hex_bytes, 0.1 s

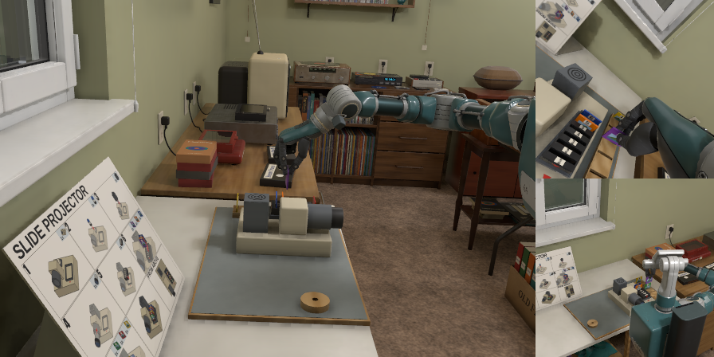R 69 394 1316, -15 99 6, -99 -15 -1, 0, tips 15 38 124, 24 51 126, 6 52 125, -10 41 57, -22 41 52. Camera 555, 1 31 95, 100 -4 0

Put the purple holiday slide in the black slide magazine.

8EE7ED7CC8157967F1FFF8008008008008008008008008007FC80F7F8800800800
